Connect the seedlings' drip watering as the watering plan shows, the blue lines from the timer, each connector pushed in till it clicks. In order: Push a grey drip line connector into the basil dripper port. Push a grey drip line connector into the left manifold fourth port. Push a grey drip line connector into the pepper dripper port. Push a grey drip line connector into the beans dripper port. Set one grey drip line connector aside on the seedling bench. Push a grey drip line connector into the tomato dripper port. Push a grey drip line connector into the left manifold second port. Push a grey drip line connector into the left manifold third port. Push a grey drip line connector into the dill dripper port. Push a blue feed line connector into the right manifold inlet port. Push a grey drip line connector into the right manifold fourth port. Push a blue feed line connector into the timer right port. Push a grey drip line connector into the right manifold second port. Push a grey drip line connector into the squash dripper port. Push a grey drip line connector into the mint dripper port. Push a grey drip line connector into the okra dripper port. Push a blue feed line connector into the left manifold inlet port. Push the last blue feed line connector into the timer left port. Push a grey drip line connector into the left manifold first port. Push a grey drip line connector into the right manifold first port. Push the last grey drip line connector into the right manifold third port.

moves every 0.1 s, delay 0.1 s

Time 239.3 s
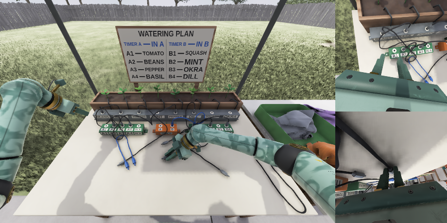C543 R498640314432571481527500404013e594581286 L397596352517587547594500466034e387585264 E500543

hold
R501495501500499498500
R504485502501498494500
R510474506503496489500
R518468511505492484500
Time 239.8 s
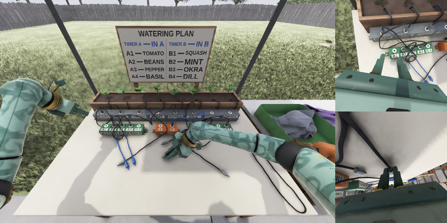C543 R499636314436575481529500404013e594579287 L397596352517587547594500466034e387585263 E500543

R525467517507488480500
R532468522508485478500
R537471525509484478500
R540473528511483479500
R540476530512482480500
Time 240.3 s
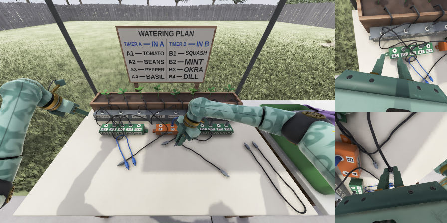C543 R514621325470594483551500414013e593559297 L397596352517587547594500466034e387585264 E500543

R541479531513481481500
R541481533515480482500
R542483534516480483500
R541484534517481484500
R541485536518480486500
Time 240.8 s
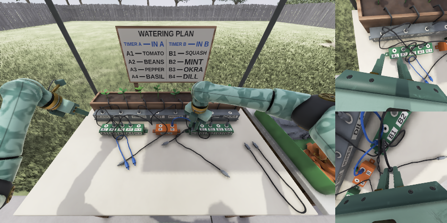C543 R535611342503600505577500436013e593546299 L397596352517587547594500466034e387585264 E500543

R540488536518480488500
R540490537519480489500
R540492538520480490500
R539494539521479492500
R538498540521479493500
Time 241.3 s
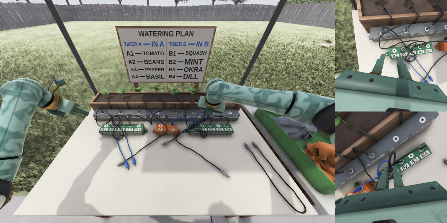C543 R555606362514590541595500467013e603546294 L397596352517587547594500466034e387585264 E500543

R536504539520480495500
R531510536518482497500
R524515530514486498500
R516517522510491499500
R509518513506495500500
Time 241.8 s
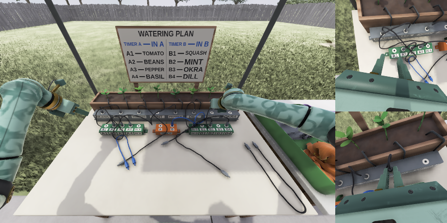C543 R570611380503574567600500497013e612553286 L397596352517587547594500466034e387585264 E500543

R504514507
R502507503501499500500
hold
R500500499
hold
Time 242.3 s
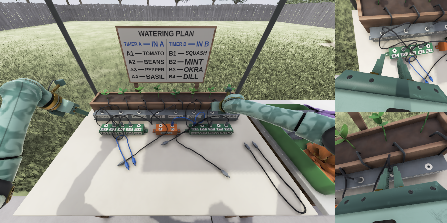C543 R572615383500571570600500500013e611557285 L397596352517587547594500466034e387585264 E500543

hold
hold
hold
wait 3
R500502500
R500506500
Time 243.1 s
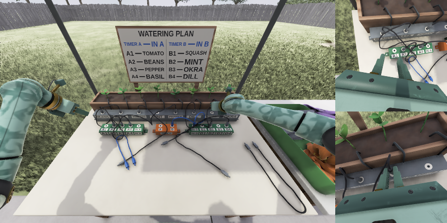C543 R572615383500571570600500500013e611557285 L397596352517587547594500466034e387585264 E500543

R501508500
R500508500
R500508500
R500508500
R501507500
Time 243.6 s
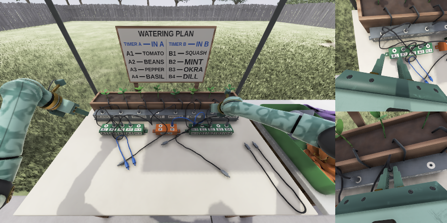C543 R572619383500571570600500500013e610559286 L397596352517587547594500466034e387585264 E500543

R500505499
R501504499
hold
hold
hold
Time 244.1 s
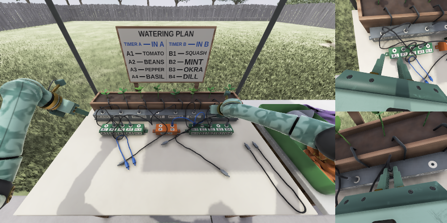C543 R572621383500571571600500500013e610560286 L397596352517587547594500466034e387585264 E500543

R501508499
R501513499
R501515499499500499500
R501516499
R501513500
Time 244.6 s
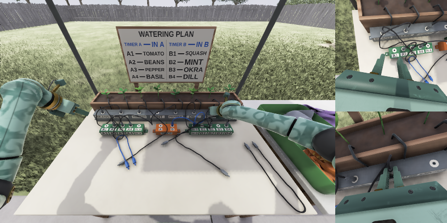C543 R572623384500570572600500500013e609562286 L397596352517587547594500466034e387585264 E500543

hold
R501508499
R501504499
R501502499
R501500499
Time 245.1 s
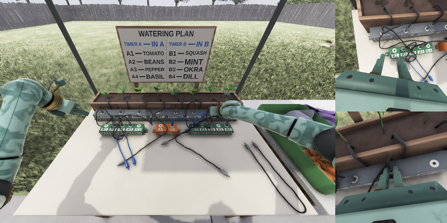C543 R572623383500570571600500500013e609562285 L397596352517587547594500466034e387585264 E500543

R501499499
hold
hold
R501499499500500500521
hold
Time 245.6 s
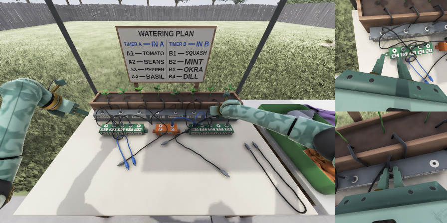C543 R572623383500571570600500500015e609561286 L397596352517587547594500466034e387585263 E500543

hold
hold
R499499499
R499495496
R499490491
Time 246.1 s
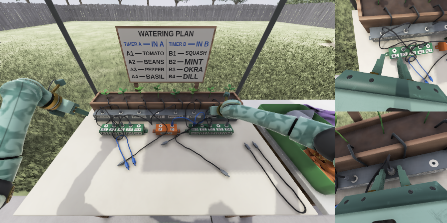C543 R572623383500571570600500500034e609561285 L397596352517587547594500466034e387585264 E500543

R499482485
R499474479499499500500
R499465472498498500500e521478486
R498459466496497500500
R496458460492495500500
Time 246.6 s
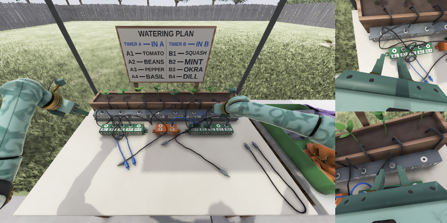C543 R571610373499572569600500502034e617556280 L397596352517587547594500466034e387585264 E500543

R495460455488493499500
R493467449483490499500
R491475445479487498500
R491485444476485496500
R492494446475484494500
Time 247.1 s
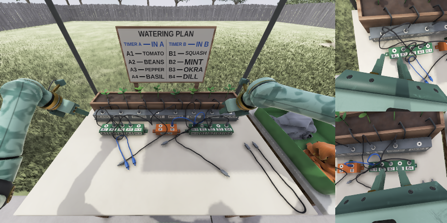C543 R568593347491588547598499519034e626543271 L397596352517587547594500466034e387585264 E500543

R493503449475485493500
R493508451475485492500
R494514453475486490500e489490515
R495518455475486489500
R496522458476487488500
